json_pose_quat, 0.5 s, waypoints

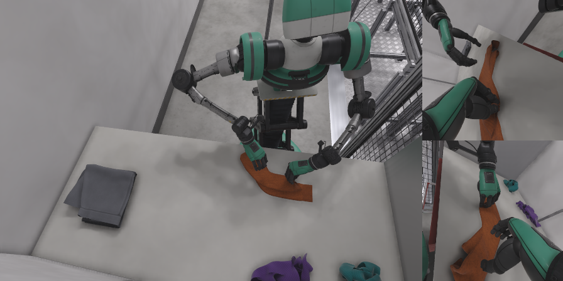R 349 -195 914, 0 1 -100, 81 58 0, 62, tips 15 8 124, 21 85 125, 4 85 125, -12 86 122, -28 88 109. L 435 -35 858, 31 -14 -94, 26 96 -5, 0, tips 13 -40 125, 22 -53 126, 1 -51 126, -13 -47 122, -27 -49 109. Base. Camera 818 -356 1950, -49 -4 -87, 5 100 -8
{"right": {"position": [0.349, -0.195, 0.914], "rotation": [0.002, -0.456, -0.890, -0.003], "gripper": 0.062, "thumb": [0.015, 0.008, 0.124], "index": [0.021, 0.085, 0.125], "middle": [0.004, 0.085, 0.125], "ring": [-0.012, 0.086, 0.122], "little": [-0.028, 0.088, 0.109]}, "left": {"position": [0.435, -0.035, 0.858], "rotation": [0.166, 0.127, 0.977, -0.049], "gripper": 0.000, "thumb": [0.013, -0.040, 0.125], "index": [0.022, -0.053, 0.126], "middle": [0.001, -0.051, 0.126], "ring": [-0.013, -0.047, 0.122], "little": [-0.027, -0.049, 0.109]}, "base": [0.000, 0.000, 0.000]}

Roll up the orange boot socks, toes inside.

{"right": {"position": [0.349, -0.195, 0.913], "rotation": [0.001, -0.455, -0.891, -0.002], "gripper": 0.063, "index": [0.021, 0.086, 0.125], "little": [-0.027, 0.087, 0.110]}, "left": {"position": [0.436, -0.032, 0.861], "rotation": [0.162, 0.125, 0.978, -0.041], "thumb": [0.020, -0.082, 0.102], "index": [0.018, -0.029, 0.114], "middle": [0.005, -0.038, 0.119]}}
